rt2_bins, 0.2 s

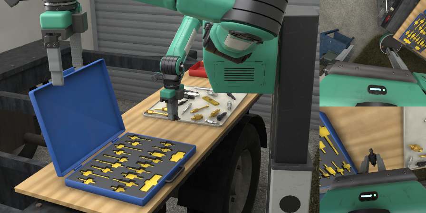R 299 -330 83, 0 0 -100, -41 -91 0, 23. L 389 559 551, 0 0 -100, 0 -100 0, 110. Base. Camera 64 1437 827, 15 -92 -37, -99 -15 -4

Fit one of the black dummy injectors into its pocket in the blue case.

0 130 164 128 128 130 134 255 128 128 128 128 128 128 0 128 128 128
